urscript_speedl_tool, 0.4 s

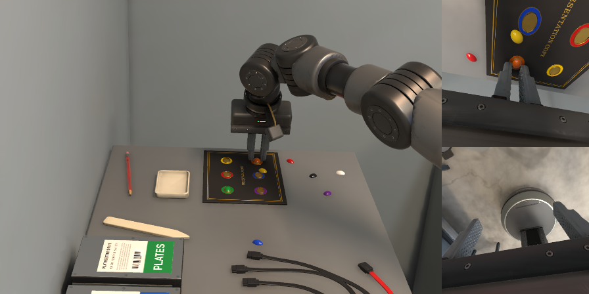R 800 565 1026, 0 100 0, 99 0 -15, 110. L 94 609 1268, 0 94 33, -100 0 0, 13. Camera 629, 2 43 90, 100 -4 0

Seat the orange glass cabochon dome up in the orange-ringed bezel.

speedl(in_tool([0.000, 0.000, 0.000, 0.00, 0.00, 0.00]), a=5) # right
rq_move(0) # right
speedl(in_tool([0.000, 0.000, 0.000, 0.01, 0.01, 0.00]), a=5) # left
rq_move(228) # left
